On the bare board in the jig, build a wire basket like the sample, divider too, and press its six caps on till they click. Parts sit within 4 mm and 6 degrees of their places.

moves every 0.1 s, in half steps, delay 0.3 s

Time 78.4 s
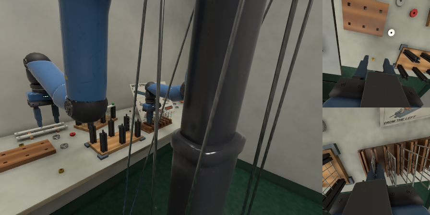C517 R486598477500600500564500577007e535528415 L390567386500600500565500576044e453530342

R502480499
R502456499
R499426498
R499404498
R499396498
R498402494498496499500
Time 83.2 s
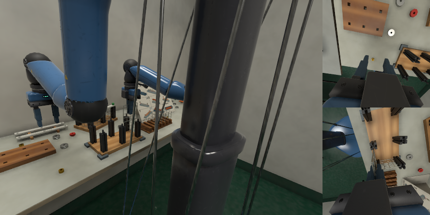C517 R464568431500600500424500564006e536529404 L390567386500600500565500576044e453530342

R500538500
R500548500
R502560499
R502568499
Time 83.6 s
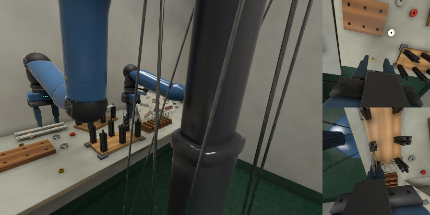C517 R464573431500600500424500564006e538530404 L390567386500600500565500576044e453530342

R500564500
R500552500
R500536500
R500522500
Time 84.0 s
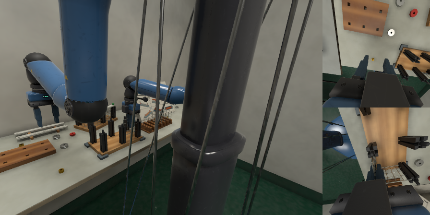C517 R464588431500600500424500564006e539530403 L390567386500600500565500576044e453530342

R500512500
R500506500
hold
hold
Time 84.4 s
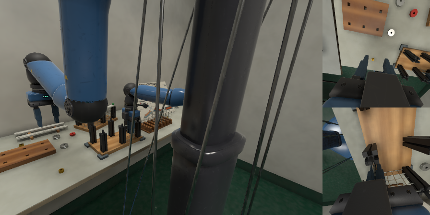C517 R464595431500600500424500564006e539530403 L390567386500600500565500576044e453530342

R500504500500500500514
R500504500500500500513
hold
hold
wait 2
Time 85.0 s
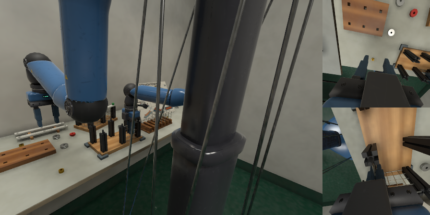C517 R464596431499600500424499564006e539530403 L390567386500600500565500576044e453530342

hold
hold
hold
R500480500
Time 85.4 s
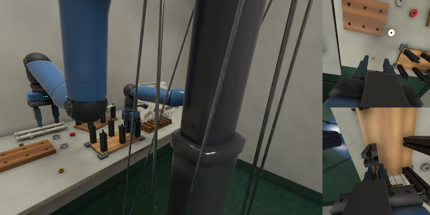C517 R464596431500600500424500564019e539530403 L390567386500600499565500576044e453530342

R500456500
R501430502
R503414503500504500500
R507420511500510500500
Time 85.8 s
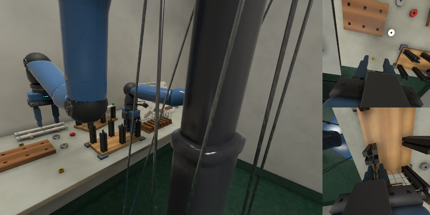C517 R464593431499600500424499564019e539530403 L390567386500600500565500576044e453530342

R511438520498516501500
R514460529498524499500
R518478537499532498500
R522492542500536500500
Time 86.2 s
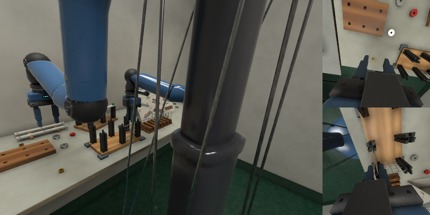C517 R465576433499600500427499568019e539530403 L390567386500600500565500576044e453530342

R524498543500536500500
R524500543502538499500
R524500543502538499500
R524502543499538498500
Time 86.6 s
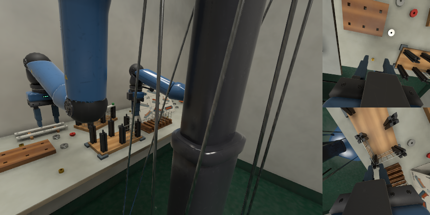C517 R468572440499600500443500582019e539530404 L390567386500600500565500576044e453530342

R524506545499538498500
R524508545500538500500
R522510544500536500500
R522512544500536500500
